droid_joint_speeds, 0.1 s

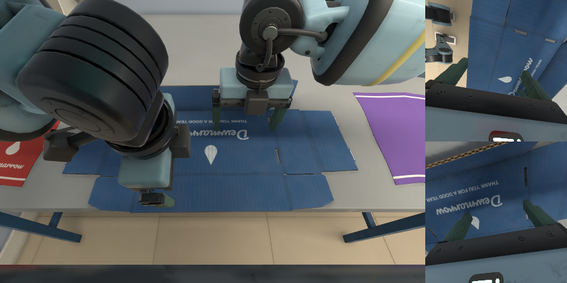R joints 128 25 -85 105 -87 95 80, 485 -67 48, 0 1 -100, 0 -100 -1, 105. L joints 136 27 -86 132 92 -93 16, 379 72 72, 17 -1 -98, 98 2 17, 109. Torso joints 257. Base. Head 0 56. Camera 230 0 364, 56 0 -83, 0 -100 0

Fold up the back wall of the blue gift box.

[-0.10, -0.04, -0.07, -0.03, -0.12, -0.08, 0.01, 0.04, -0.26, -0.06, -0.26, 0.05, -0.43, 0.11, 0.09, 0.01, 0.000, 0.000, 0.000, 0.00, 0.00, 0.00]
